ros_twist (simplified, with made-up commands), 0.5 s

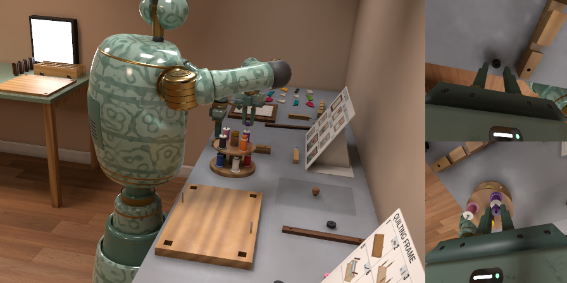R 449 18 187, 0 0 -100, 70 -71 0, 19. L 453 285 40, -1 1 -100, -58 -81 0, 33. Base. Camera -404 -1430 778, 40 83 -38, 91 -41 6

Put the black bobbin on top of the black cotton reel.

right_twist: {linear: {x: -0.001, y: 0.000, z: -0.035}, angular: {x: 0.00, y: 0.00, z: 0.00}}
right_gripper: {position: 0.014}
left_twist: {linear: {x: 0.000, y: 0.000, z: -0.044}, angular: {x: 0.00, y: -0.01, z: 0.00}}
left_gripper: {position: 0.014}
cmd_vel: {linear: {x: 0.000, y: 0.000}, angular: {z: 0.000}}
